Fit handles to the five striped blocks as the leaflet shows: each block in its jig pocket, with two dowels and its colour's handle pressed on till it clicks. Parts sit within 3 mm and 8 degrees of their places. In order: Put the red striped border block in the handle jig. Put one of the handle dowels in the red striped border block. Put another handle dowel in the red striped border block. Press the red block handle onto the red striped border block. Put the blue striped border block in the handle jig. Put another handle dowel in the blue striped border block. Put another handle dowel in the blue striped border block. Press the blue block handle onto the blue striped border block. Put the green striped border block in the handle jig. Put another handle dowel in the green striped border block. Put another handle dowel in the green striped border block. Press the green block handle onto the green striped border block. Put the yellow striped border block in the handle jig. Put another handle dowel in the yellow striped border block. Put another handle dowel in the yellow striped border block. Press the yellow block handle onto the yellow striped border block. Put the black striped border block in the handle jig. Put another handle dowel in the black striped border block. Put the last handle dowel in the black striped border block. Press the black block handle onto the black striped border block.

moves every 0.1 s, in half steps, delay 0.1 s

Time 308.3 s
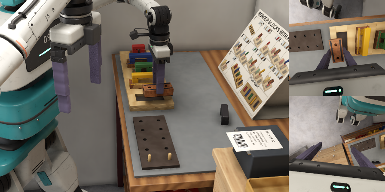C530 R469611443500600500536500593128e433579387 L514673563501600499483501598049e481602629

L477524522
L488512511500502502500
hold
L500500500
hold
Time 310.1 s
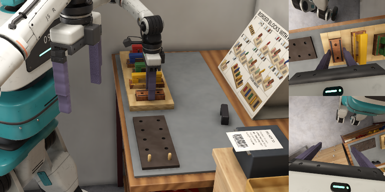C530 R469611443500600500536500593128e433579387 L510682568500600500487500599049e473604633

hold
L500502500500500500515
L500502500500500500510
hold
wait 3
L500492500
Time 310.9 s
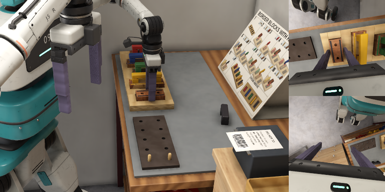C530 R469611443500600500536500593128e433579387 L510683568500600500487500599059e473604633

L500480500
L500466494
L500450485
L498452466
L497472441500500500500
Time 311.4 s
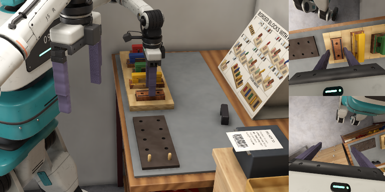C530 R469611443500600500536500593128e433579387 L510675567500600500487500599059e474603633

L499490416500500500467e578484449
L500498395e595482429
L500500385e599486409
L497500381e591492401
L499498381e578488392
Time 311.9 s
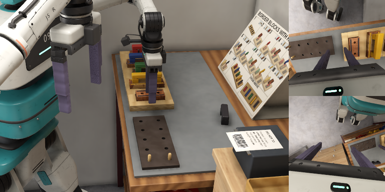C530 R469611443500600500536500593128e433578387 L510672543500600501487499599059e496599616

L499500381
L499500381
L496498379
L497502381
L499504383
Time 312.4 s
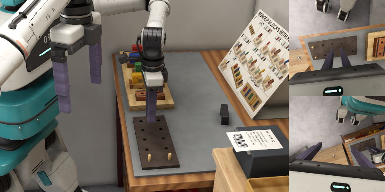C530 R469611443500600500536500593128e433579387 L509671510500600501487499599026e514598584

L500512393
L500526411
L501532438
L501528465
L502518485
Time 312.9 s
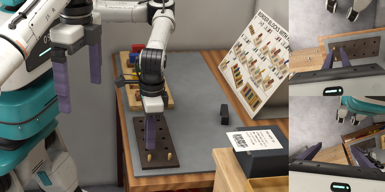C530 R469611443500600500536500593128e433579387 L508675485500600501487499599026e516601557

hold
hold
L500500500
hold
hold
hold
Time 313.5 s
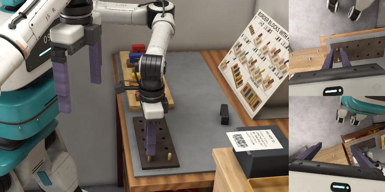C530 R469611443500600500536500593128e433579387 L509678481500600500487500599026e516602556

hold
L500514500
L500526500
L500528500
L500524500500500500474
L500516500
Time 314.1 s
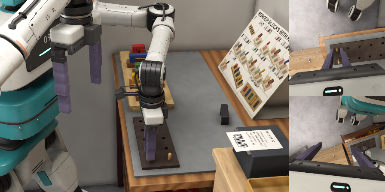C530 R469611443500600500536500593128e433579387 L509683481500600500487500599026e516604555

L500510500
hold
hold
hold
L500488500
L500468502
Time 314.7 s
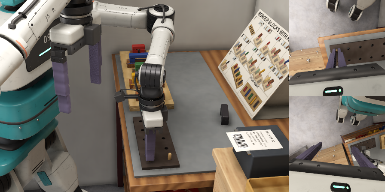C530 R469611443500600500536500593128e433579387 L508685481500600500487500599008e516606555

Re502500500 L501440514e502462518
L502424532
L506430565
L509450593
L512474614
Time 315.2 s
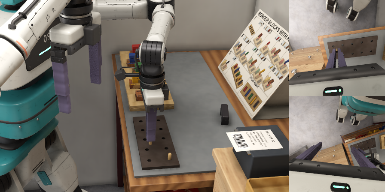C530 R469611443500600500536500593128e433579387 L509671486501600499487501599008e516597564

L513490625
L512498629
L512502631e451502624
L512502631e438500621
L512502631
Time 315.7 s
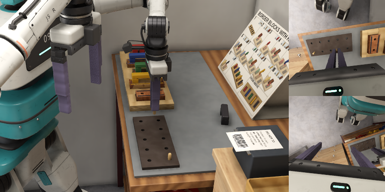C530 R469611443500600500536500593128e433579387 L513666523500600499487501599008e508596598

L512502631
L512502629
L512504621
L510508607
L507514579
